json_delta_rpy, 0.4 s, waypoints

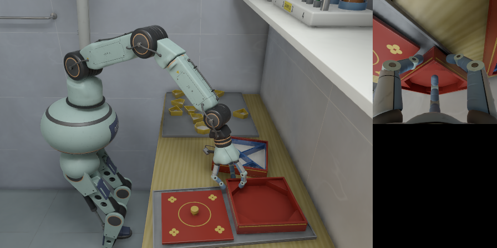R 574 -397 51, 25 -23 -94, 93 33 16, 54, tips 0 -35 146, 30 17 147, -31 17 147. Base. Camera 392 -1236 773, 2 87 -50, 100 -1 1

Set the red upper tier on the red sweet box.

{"arm": {"position": {"x": -0.4, "y": -0.3, "z": -17.4}, "thumb": {"thumb_x": 0.0, "thumb_y": -0.1, "thumb_z": 0.0}, "index": {"index_x": 0.1, "index_y": 0.0, "index_z": -0.1}, "middle": {"middle_x": 0.3, "middle_y": -0.2, "middle_z": -0.1}}}
